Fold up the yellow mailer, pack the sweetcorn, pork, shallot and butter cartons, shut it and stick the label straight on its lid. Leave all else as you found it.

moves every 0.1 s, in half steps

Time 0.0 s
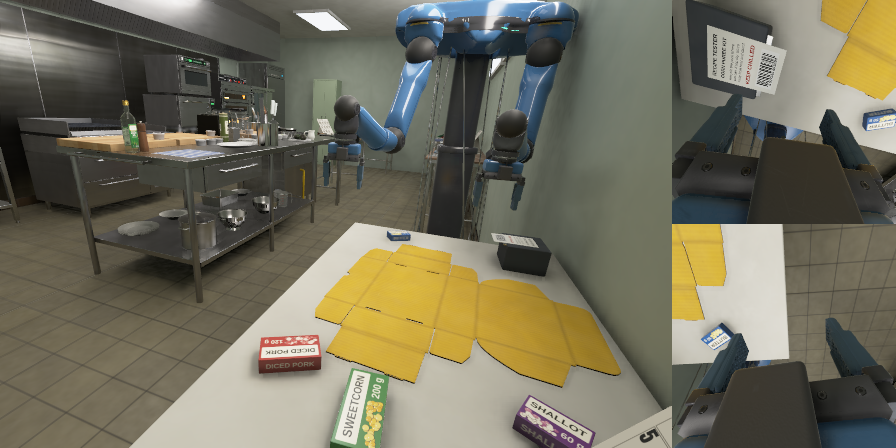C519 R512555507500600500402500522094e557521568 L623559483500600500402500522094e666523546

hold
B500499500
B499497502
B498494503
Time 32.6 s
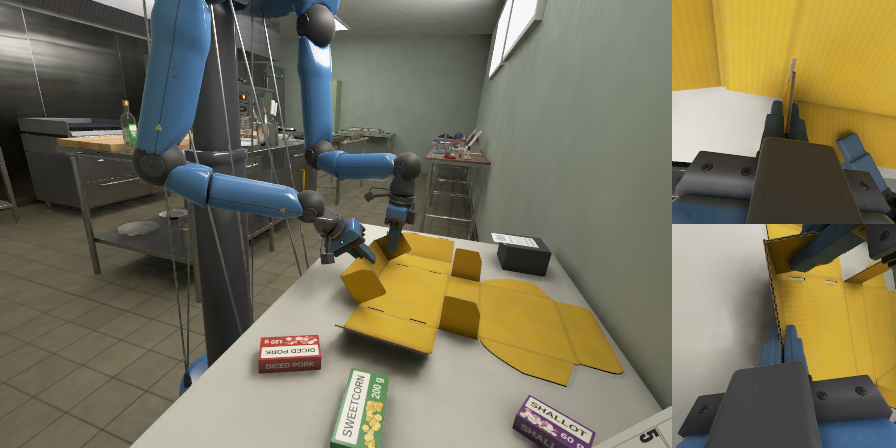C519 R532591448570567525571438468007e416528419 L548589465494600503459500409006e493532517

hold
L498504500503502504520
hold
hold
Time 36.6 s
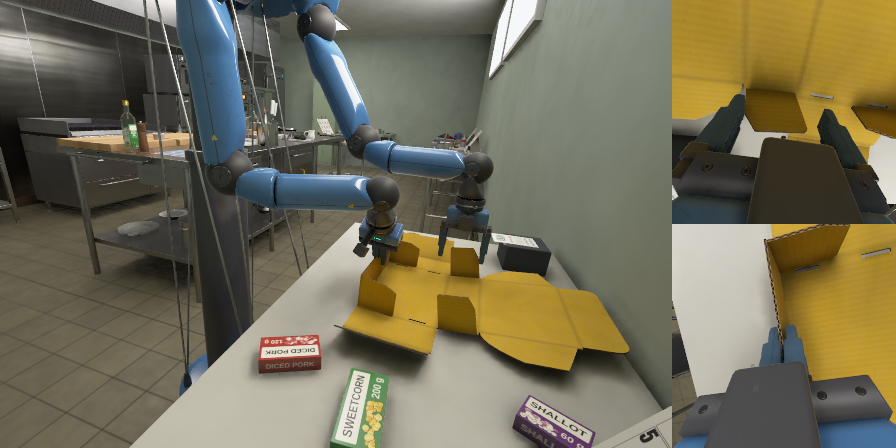C519 R537588445514586550591508460007e450532423 L589584447501600499409501542089e525519494

L470480515
L465484518
L463488518
L461492521
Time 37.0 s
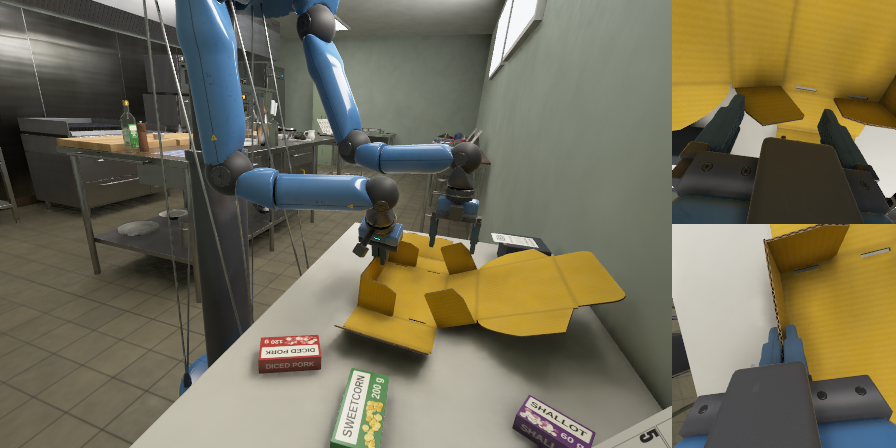C519 R537588445514586550591508460007e450532423 L583580450502600499409502542089e519523498

L459498521
L457504521
L457508521
L457514521
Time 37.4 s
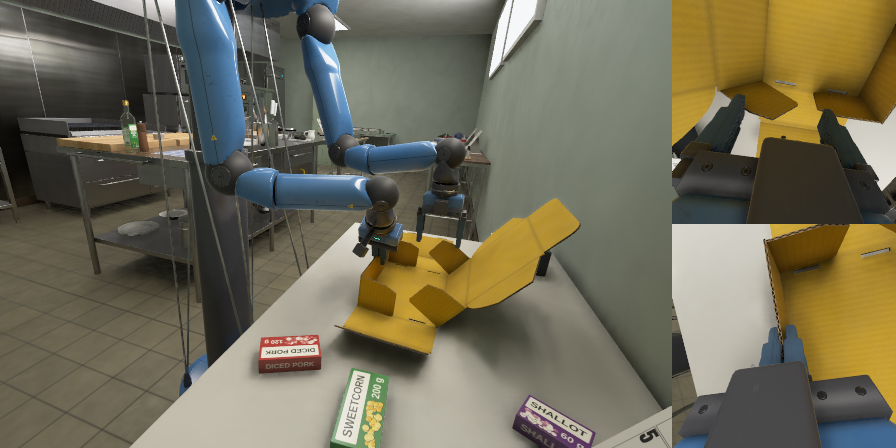C519 R537588445514586550591508460007e450532423 L574578454503600499409503542088e512526503

L459520521
L465524518
L468526517
L474524515
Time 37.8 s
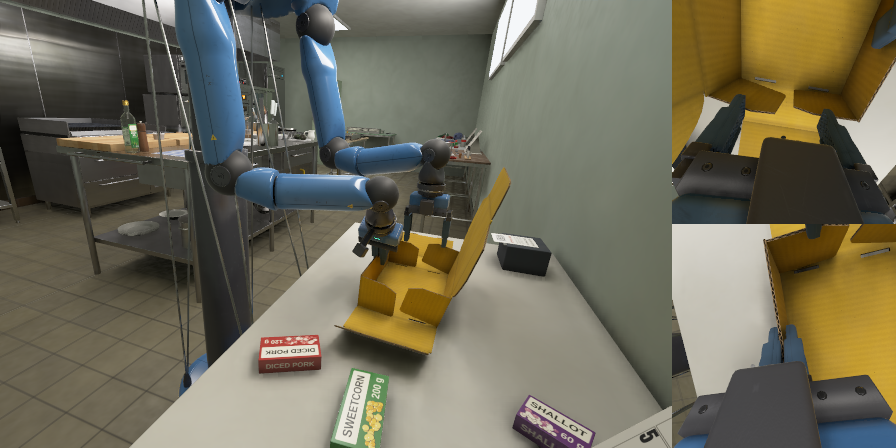C519 R537588445514586550591508460007e450532423 L567580457503600499409503542087e505529508

L482520511
L487516508
L489512506501500506491
hold
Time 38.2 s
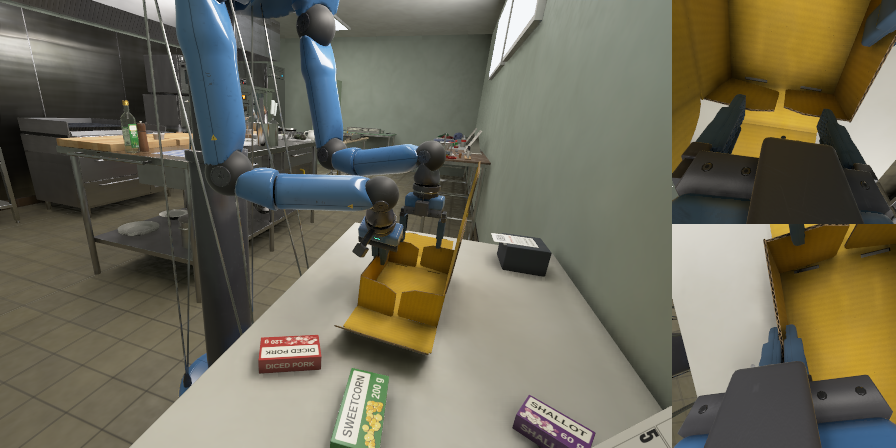C519 R537588445514586550591508460007e450532423 L565581458502600499409502542087e503530509

L492510503503500504500
L494510503
hold
hold
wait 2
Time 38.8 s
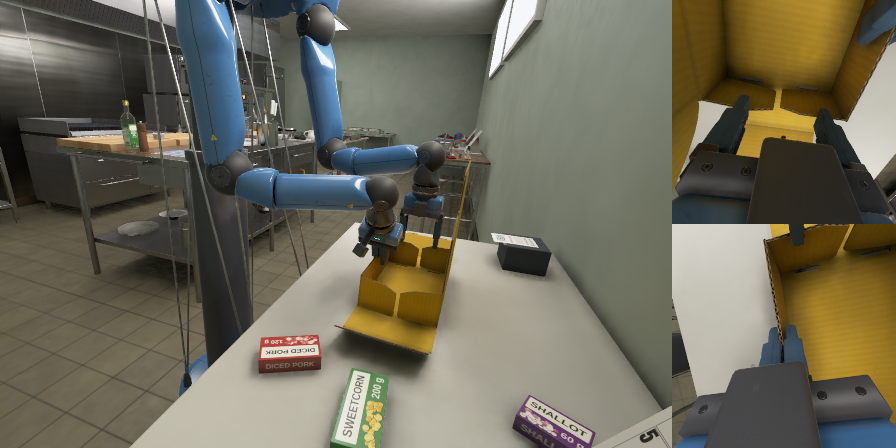C519 R537588445514586550591508460007e450532423 L564581458500600500409500542079e503530509

R502508502501502504518
hold
hold
hold
